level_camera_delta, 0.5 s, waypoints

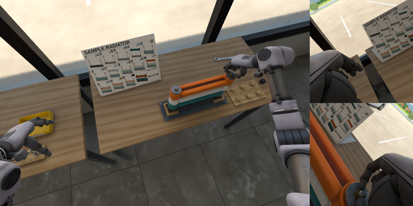R 393 634 471, 1 100 -1, -69 2 72, 4, tips 15 32 108, 22 58 109, 5 44 67, -12 41 59, -27 37 54. L -382 538 123, 19 98 6, 30 0 -96, 96, tips 15 12 123, 26 -105 124, 5 -106 125, -16 -106 122, -40 -102 103. Base. Head -17 64. Camera 874, 0 90 44, 100 0 0

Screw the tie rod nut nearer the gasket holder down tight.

R503500497502626500496t501507497i499492496m500501495r500502496l500501498 L500500500 B500500500 E500500
